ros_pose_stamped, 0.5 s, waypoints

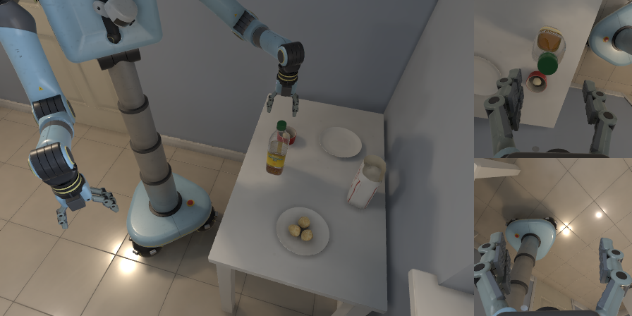R 516 -241 349, 0 0 -100, 0 -100 0, 104. L 388 458 333, -1 -1 -100, -55 -83 2, 75. Camera 1064 -95 1075, -57 31 -76, 48 88 0
right_pose: {position: {x: 0.5159, y: -0.2409, z: 0.3493}, orientation: {x: 1.000, y: 0.000, z: 0.000, w: 0.000}}
right_gripper: {position: 0.1040}
left_pose: {position: {x: 0.3882, y: 0.4576, z: 0.3331}, orientation: {x: 0.957, y: -0.289, z: -0.004, w: 0.008}}
left_gripper: {position: 0.0750}

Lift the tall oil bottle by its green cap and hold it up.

right_pose: {position: {x: 0.5152, y: -0.2410, z: 0.3498}, orientation: {x: 1.000, y: 0.000, z: 0.000, w: 0.000}}
left_pose: {position: {x: 0.3923, y: 0.4560, z: 0.3221}, orientation: {x: 0.951, y: -0.310, z: -0.007, w: 0.003}}
